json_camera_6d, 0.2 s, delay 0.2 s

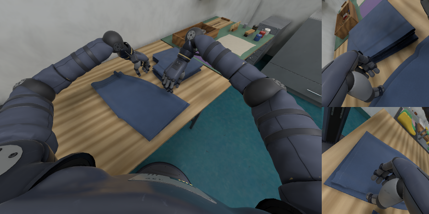R 67 -94 561, 0 56 83, -73 57 -39, 29, tips 15 25 125, 21 69 126, 4 68 125, -13 69 122, -27 71 109. L -100 -192 625, -4 53 85, -73 57 -38, 28, tips 15 -25 124, 21 -68 125, 4 -68 125, -12 -69 122, -28 -71 109. Base. Head 12 56. Camera 487, 0 -56 -83
{"right": {"position": [0.067, -0.094, 0.561], "rotation": [0.687, 0.600, -0.409, -0.726, 0.569, -0.386], "gripper": 0.029, "thumb": [0.015, 0.025, 0.125], "index": [0.021, 0.069, 0.126], "middle": [0.004, 0.068, 0.125], "ring": [-0.013, 0.069, 0.122], "little": [-0.027, 0.071, 0.109]}, "left": {"position": [-0.100, -0.192, 0.625], "rotation": [0.683, 0.633, -0.364, -0.729, 0.566, -0.385], "gripper": 0.028, "thumb": [0.015, -0.025, 0.124], "index": [0.021, -0.068, 0.125], "middle": [0.004, -0.068, 0.125], "ring": [-0.012, -0.069, 0.122], "little": [-0.028, -0.071, 0.109]}, "base": [0.000, 0.000, 0.000], "head": [0.209, 0.979]}

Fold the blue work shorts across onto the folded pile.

{"right": {"position": [0.059, -0.097, 0.563], "rotation": [0.602, 0.662, -0.447, -0.799, 0.499, -0.336], "gripper": 0.054, "thumb": [0.015, 0.013, 0.125], "index": [0.021, 0.081, 0.126], "middle": [0.004, 0.081, 0.125], "ring": [-0.013, 0.081, 0.122], "little": [-0.027, 0.082, 0.109]}, "left": {"position": [-0.135, -0.189, 0.625], "rotation": [0.684, 0.630, -0.367, -0.729, 0.572, -0.376], "gripper": 0.028, "thumb": [0.015, -0.025, 0.124], "index": [0.021, -0.069, 0.125], "middle": [0.004, -0.068, 0.125], "ring": [-0.012, -0.069, 0.122], "little": [-0.028, -0.071, 0.109]}, "base": [0.000, 0.000, 0.000], "head": [0.209, 0.979]}
